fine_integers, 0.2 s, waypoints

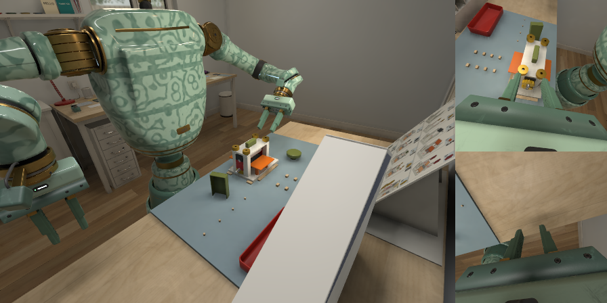R 368 -427 159, 0 0 -100, -9 -100 0, 34. L 387 191 141, 2 -77 -64, -100 -1 -1, 42. Base. Camera 777 -423 450, -61 63 -49, 74 67 -7
36762,-42699,15914,-31368,1339,-40,3373,38717,19139,14103,17119,-16932,8103,4169,0,0,0

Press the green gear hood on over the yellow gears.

36756,-42717,15914,-31366,1337,-41,3373,38872,16680,14980,17931,-17250,7545,4769,-5,2,-1
